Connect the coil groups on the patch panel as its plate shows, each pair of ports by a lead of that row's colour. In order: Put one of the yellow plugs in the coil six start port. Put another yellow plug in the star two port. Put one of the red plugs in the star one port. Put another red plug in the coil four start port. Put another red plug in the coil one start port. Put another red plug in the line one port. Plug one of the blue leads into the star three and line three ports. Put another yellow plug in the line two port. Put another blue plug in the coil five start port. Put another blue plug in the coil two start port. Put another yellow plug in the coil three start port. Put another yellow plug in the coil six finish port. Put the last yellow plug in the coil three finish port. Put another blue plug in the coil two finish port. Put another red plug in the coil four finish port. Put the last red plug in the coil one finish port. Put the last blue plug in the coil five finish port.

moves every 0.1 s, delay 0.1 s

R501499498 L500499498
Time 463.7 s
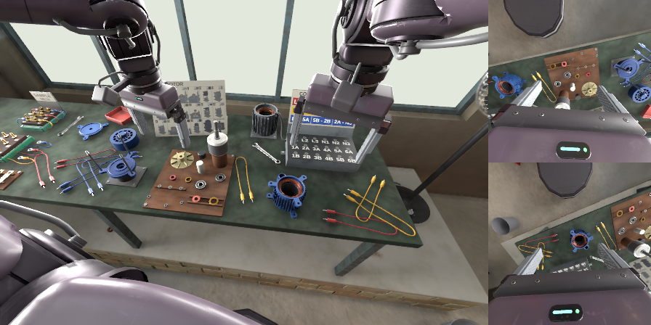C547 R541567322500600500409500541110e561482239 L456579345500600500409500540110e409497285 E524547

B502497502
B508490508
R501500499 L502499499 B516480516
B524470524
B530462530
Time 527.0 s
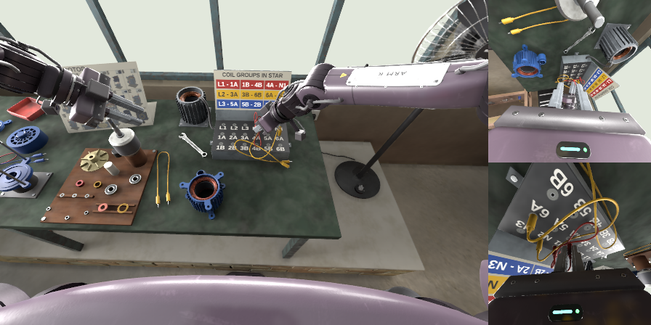C554 R514627378458583535436500423007e590535303 L437589350562574526493472596024e374543259 E502555

hold
hold
R501500499
R501502500
R501503499
R502505498
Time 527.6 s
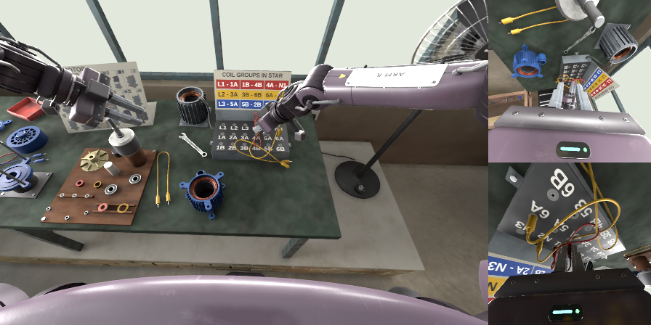C554 R514628378458583535436500423007e589535303 L437589350562574526493472596024e374543259 E502555

R503506498499500500500
hold
R502504498
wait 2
R503508497500500500500
R504514496501500501500
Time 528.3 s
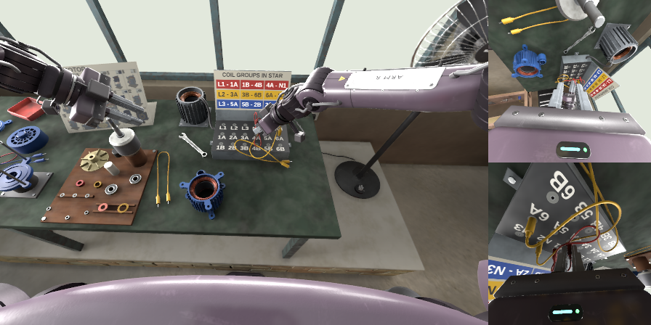C554 R514630378457583535437500423007e590537303 L437589351562574526493472596024e375543259 E502555

R507522494499500499500
R509529493496500496500e497517504
R508524493
hold
hold
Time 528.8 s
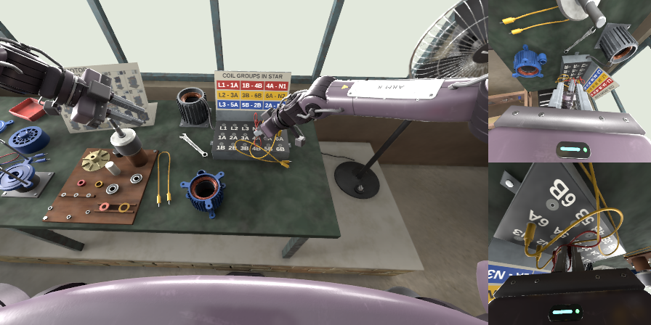C554 R515632379454581538437500423007e593541304 L437590351562574526493471596024e375544260 E502555

hold
R508527493494501493500
R509530492493501492500
hold
R509530492493500493500
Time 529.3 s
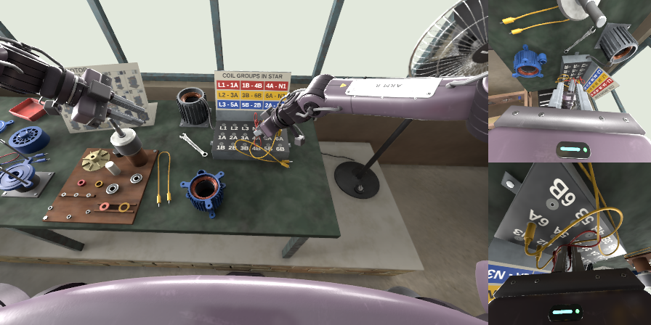C554 R515632379456582537436500423007e592541305 L437589352562574527493471596024e375543261 E502555

hold
hold
R504515496498500498500
R501502500501500502500
R500499500
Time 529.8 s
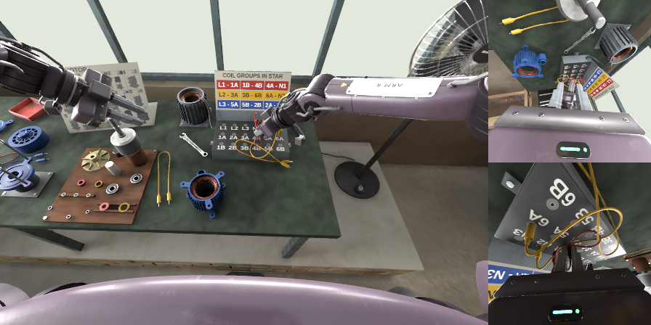C554 R515632378455582537437500423006e592541304 L437590351562574526493472596024e375543260 E502555

hold
R500499500501501500500
hold
R500499501501500500514
hold
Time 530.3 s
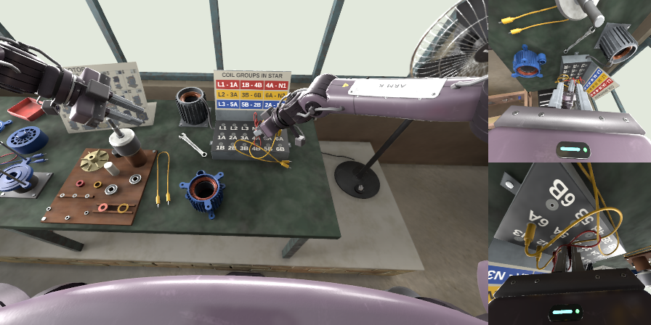C554 R514632378455581537436500423006e593541303 L437589351562574526493472596024e374543259 E502555

hold
hold
R500499500
hold
R502497498500500501503 L502499498501502501500
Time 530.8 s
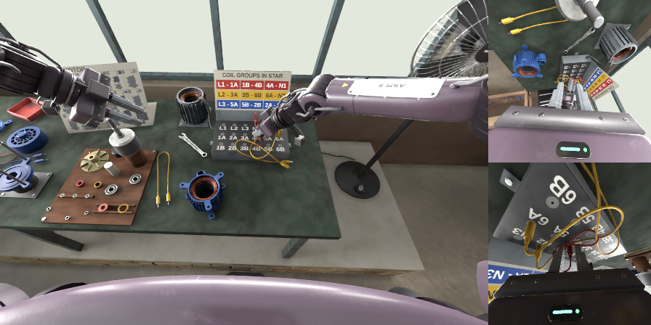C554 R514632378455581537437500423020e593541302 L437589350562574526493472596024e374543258 E502555

R506489494 L504500496504507503500
R512478490 L507500494508514506500
R518462486e518478485 L512501490514523509500
R522452483e522472479 L515501487518531511500
R530453480502496499500 L515502486518534511500
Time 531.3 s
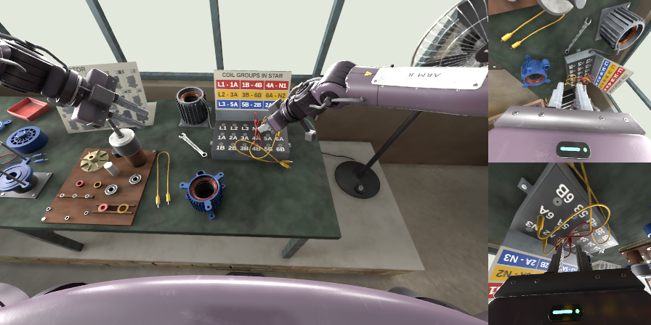C554 R520619373454581537437500423023e599535298 L441590347560577522523458588024e375542260 E502555

R538461479504491498500 L515502487518534511500
R545469478505487498500 L516503487518535510500
R549475476506485499500 L516502487518536509500
R551478475507484498500e534508457 L515502486518536508500
R551478476507484498500e530515458 L515501486517536507500e506488511
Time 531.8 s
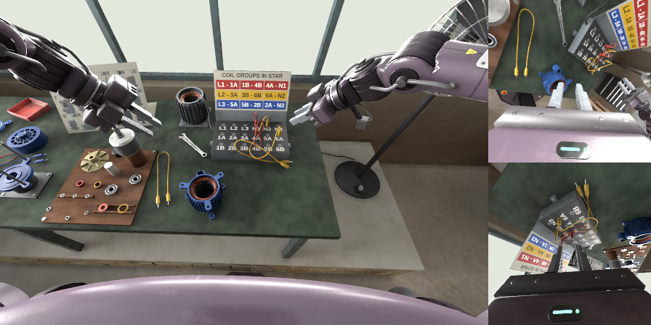C554 R542601362449579535453509412023e617528278 L448592341555583510575445536024e377539265 E502555

R552478476507485498500e526518459 L514502487517537505500
R551478476508485498500e520514461 L514502488516537504500
R548479476508485499500e514512466 L514502487515537504500
R544481479507487499500e510509472 L514502487516537503500
R533486484505490499500 L514503487515538502500
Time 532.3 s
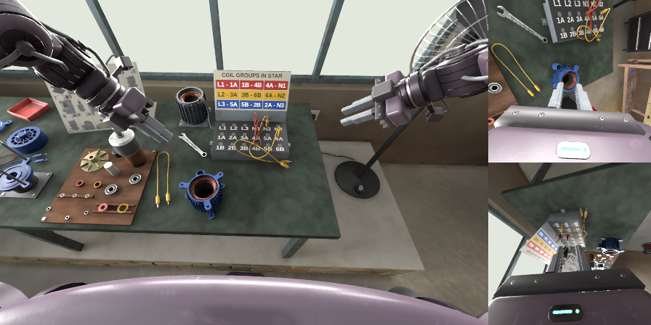C554 R568589350442575532479524405023e630536255 L456593334551586499579453462024e380534271 E502555

R521491489503494499500 L514503487514538501500
R510496495 L514503487514538500500
R503498498500499500500 L513503487514538499500
L513503487513538497500
L513504487512539496500e511489512
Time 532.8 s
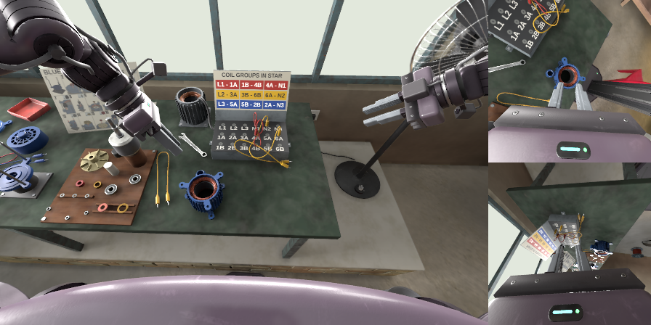C554 R576585346440574530487528405023e632539249 L464594328545588487530472409024e384529277 E502555

R499500499 L513506487512539496500e513488513
L513506487512538495500e513490513
L512507488511536494500
L510508489510533494500
L507506492507525495500
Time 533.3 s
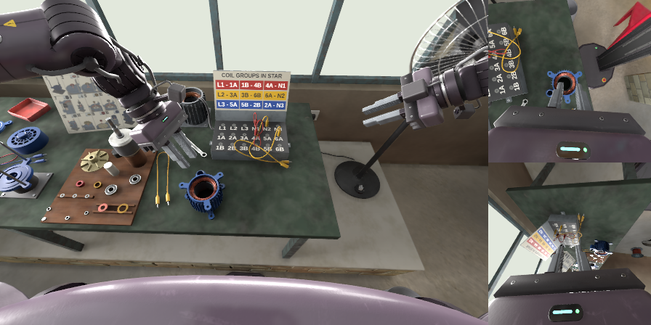C554 R576586346440574530487528405023e632538249 L471598321540589476460493408024e390525283 E502555

L504504495504516497500
L501502497502507498500
hold
L499500499500500500500
hold
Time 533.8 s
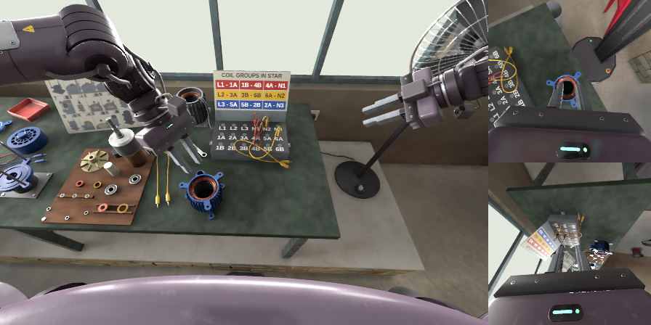C554 R576586346440574530487528405023e632539249 L473600320539588473442500418024e392524285 E502555

hold
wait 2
R498499499
hold
hold
R499499499
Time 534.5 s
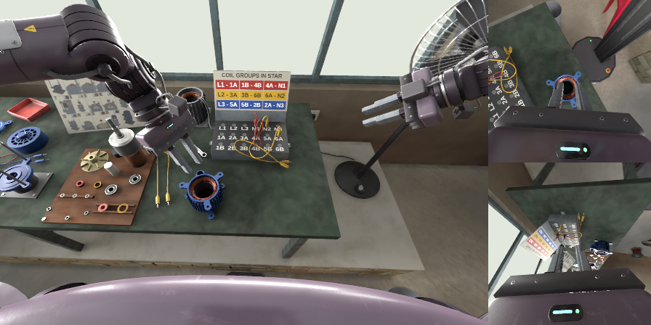C554 R576586346440574530487528405023e632538249 L473600320538588473442500418024e392524285 E502555

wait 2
B500501500
B500505500
L499499499 B500510500
B500516500
B500521500
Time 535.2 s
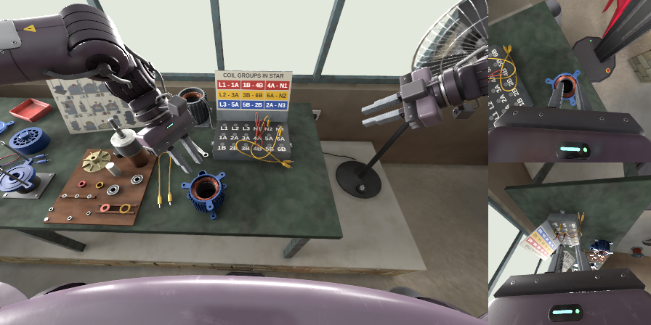C554 R576586346440574530487528405023e632538250 L473600320538588473442500418024e392524285 E502555

B499526500
B499531500
B499536500
B500540500
B500544500
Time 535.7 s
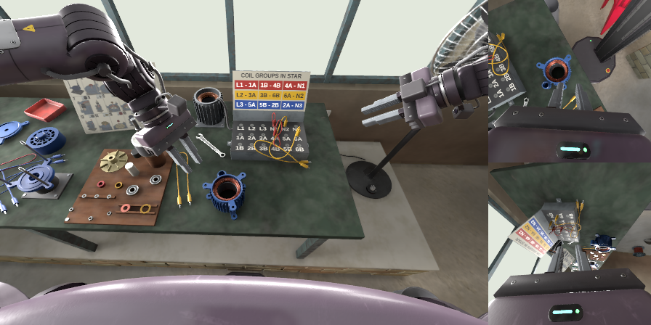C554 R576586346440574530487528405023e633538250 L473600320538588473442500418024e394524285 E502555

B499548501
B499552501
B499556500
B499559500
B499562500
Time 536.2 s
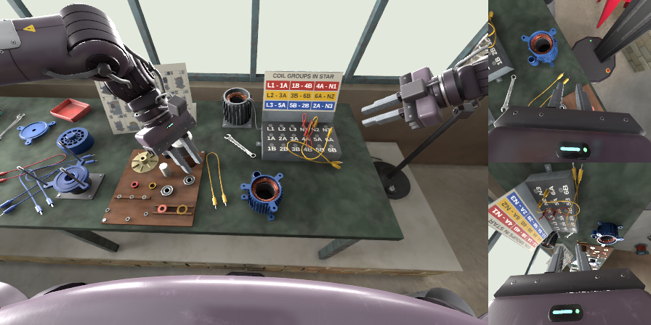C554 R576586346440574530487528405023e635538250 L473600320538588473442500418024e395524285 E502555

B499565500
B499567500
B499569501
B499571501
B499572500
